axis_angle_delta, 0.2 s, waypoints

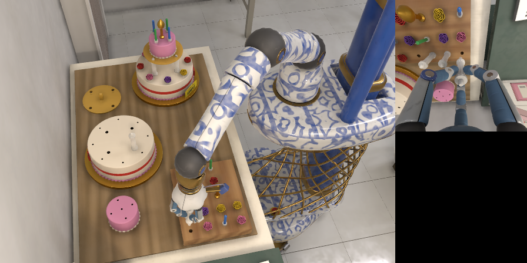R 499 372 158, 3 0 -100, 55 83 2, 10, tips 0 -14 146, 12 6 146, -10 6 146. Base. Camera 580 899 1217, -12 -60 -79, -98 19 0

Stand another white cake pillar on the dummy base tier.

position: 6.9 -11.6 7.0; rotation: 0.00 0.99 0.11 0.6; gripper: 0.0; thumb: 0.0 1.4 -0.7; index: -1.9 -1.1 -1.2; middle: 1.9 -1.0 -1.3
base: 0.1 0.0 0.0
